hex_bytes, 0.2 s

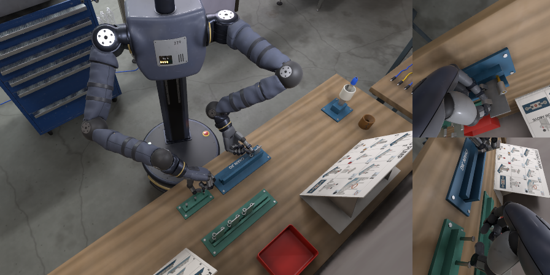R 8 989 433, 26 84 -48, 93 -8 36, 7, tips 18 31 106, 18 62 108, 6 44 74, -10 41 66, -22 39 60. L 194 981 606, 75 2 -66, 7 -100 6, 0, tips 15 -38 124, 18 -55 125, 7 -45 62, -10 -43 56, -22 -41 51. Camera 1051, 1 82 57, 100 -1 0

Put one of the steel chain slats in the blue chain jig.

800800800800800800EBE8008008008008008008008008008008008008008008008037D3801800800800FF6800800800800800800800800800800800800800800800
